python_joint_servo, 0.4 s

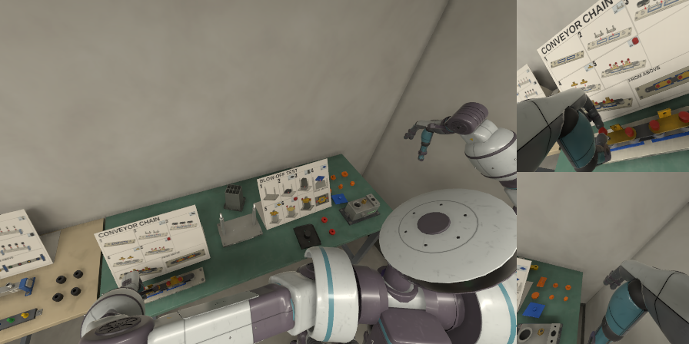R joints 109 57 -52 113 -107 101 -132, 667 -276 1340, 0 0 -100, 100 0 0, 119, tips 21 -14 152, 30 130 154, 6 130 155. L joints 65 128 -107 102 47 5 66, 124 881 915, 0 0 -100, -78 -63 0, 2, tips 24 -41 133, 27 -72 135, 9 -56 78. Torso joints 496. Base. Camera -167 371 2012, 68 3 -73, 6 -100 1
right.servo_j([1.898, 0.993, -0.915, 1.974, -1.876, 1.756, -2.308])
right.gripper.move(0.119)
right.move_thumb(0.021, -0.014, 0.152)
right.move_index(0.030, 0.130, 0.154)
right.move_middle(0.006, 0.130, 0.155)
left.servo_j([1.137, 2.238, -1.866, 1.780, 0.825, 0.079, 1.152])
left.gripper.move(0.002)
left.move_thumb(0.024, -0.041, 0.133)
left.move_index(0.027, -0.072, 0.135)
left.move_middle(0.009, -0.056, 0.078)
torso.move(0.496)
base.move(0.000, 0.000, 0.000)

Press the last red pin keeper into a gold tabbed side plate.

left.servo_j([1.194, 2.239, -1.901, 1.770, 0.816, 0.074, 1.131])
left.gripper.move(0.000)
left.move_thumb(0.025, -0.046, 0.131)
left.move_index(0.028, -0.067, 0.133)
left.move_middle(0.009, -0.055, 0.079)
